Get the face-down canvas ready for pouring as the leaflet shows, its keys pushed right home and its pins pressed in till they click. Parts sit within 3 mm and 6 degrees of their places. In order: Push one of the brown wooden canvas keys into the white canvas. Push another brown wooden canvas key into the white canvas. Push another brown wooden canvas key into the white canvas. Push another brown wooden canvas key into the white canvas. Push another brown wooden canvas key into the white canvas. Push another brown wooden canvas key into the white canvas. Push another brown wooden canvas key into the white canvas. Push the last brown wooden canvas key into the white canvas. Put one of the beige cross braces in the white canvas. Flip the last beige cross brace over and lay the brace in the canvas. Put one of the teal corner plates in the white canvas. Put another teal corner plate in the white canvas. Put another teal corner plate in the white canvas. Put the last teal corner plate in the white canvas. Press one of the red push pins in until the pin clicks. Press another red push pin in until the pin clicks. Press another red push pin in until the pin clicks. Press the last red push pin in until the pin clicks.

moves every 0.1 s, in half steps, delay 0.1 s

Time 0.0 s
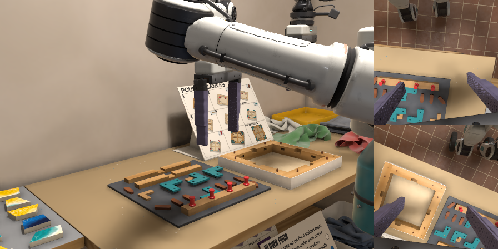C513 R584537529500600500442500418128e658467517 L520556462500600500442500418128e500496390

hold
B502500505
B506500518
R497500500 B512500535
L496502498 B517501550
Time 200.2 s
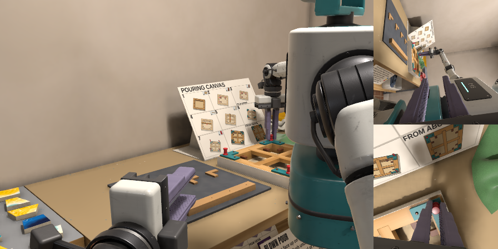C513 R584600618500600501598500519014e606521547 L502550379532499595499400500030e550578306

R500502500
R500500500
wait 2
R500500500500500500515
R500500500500500500513
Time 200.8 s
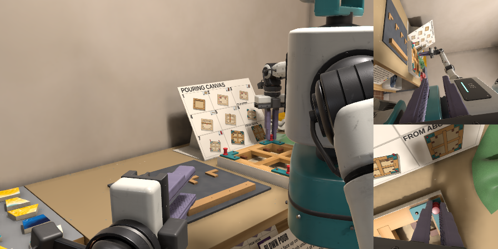C513 R584600618500600501598500519014e606521547 L502550380532500595499400500030e550578306

hold
hold
hold
hold
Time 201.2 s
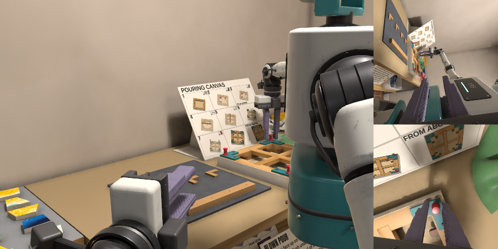C513 R584600618500600501598500519027e606521547 L502550380532500595499400500030e550578306

R500496500
R500490500
R500474500
R499456498
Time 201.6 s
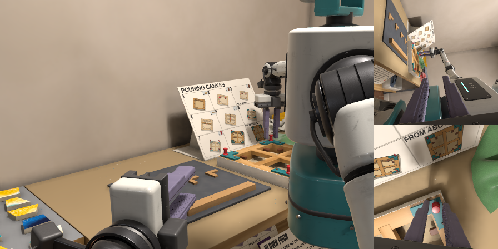C513 R584598618500600500598500519027e607521546 L502550380532500595499400500030e550578306

R496442488
R493436473
R492436457
R487440440e561482479
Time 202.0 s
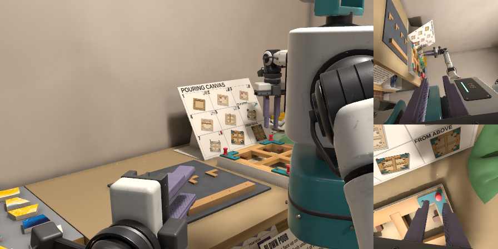C513 R583584612500600501598500519027e615516544 L502550380532500595499400500030e550578306

R486442432e557488477
R484442428
R484444428
R484448433496500501500
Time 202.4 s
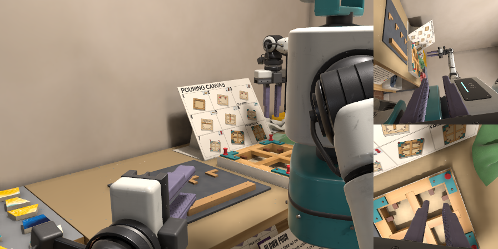C513 R580571597500600502598499519027e627513539 L502550380532500595499400500030e550578306

R488458445
R491472463
R492484479
hold
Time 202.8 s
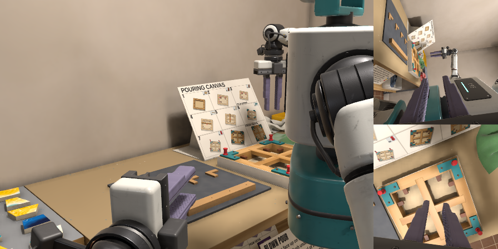C513 R578565589500600500598500519027e630512537 L502550380532500595499400500030e550578306

hold
R500500500
hold
hold
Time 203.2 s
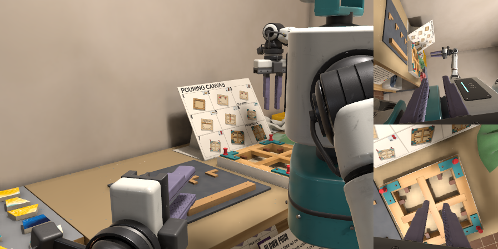C513 R578564588500600500598500519027e630512537 L502550380532500595499400500030e550578306

hold
hold
hold
hold
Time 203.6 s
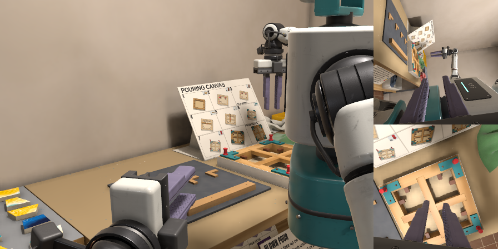C513 R578564588500600500598500519027e630512537 L502550380532500595499400500030e550578306

hold
hold
hold
hold
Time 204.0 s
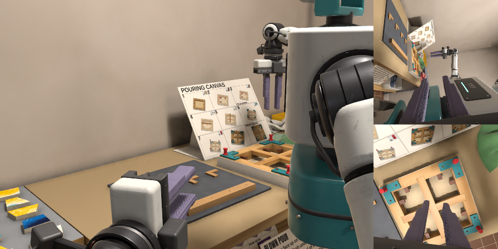C513 R578564588500600500598500519027e630512537 L502550380532500595499400500030e550578306

done
